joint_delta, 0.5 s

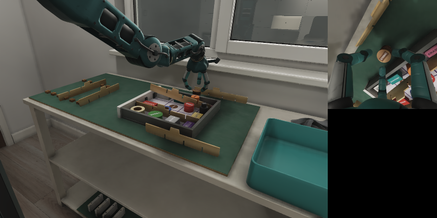R joints -15 48 48 23 -46 152, 704 212 80, 19 14 -97, -80 -55 -24, 54, tips 0 -35 152, 30 17 153, -30 17 152. Torso joints 626. Base. Camera 58 -484 407, 49 75 -43, 84 -54 1

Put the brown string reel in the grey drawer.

R500506426531564458499t500500500i500500500m500500500 B500500500
